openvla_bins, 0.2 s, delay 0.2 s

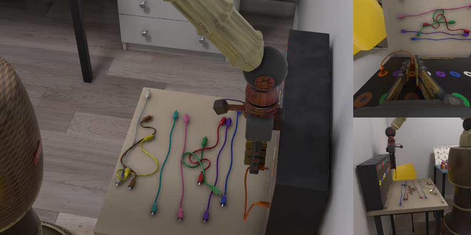R 173 100 1193, 4 69 72, 14 -72 68, 12. Camera 1878, -1 -69 -73

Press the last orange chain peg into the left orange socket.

133 128 127 128 128 128 0
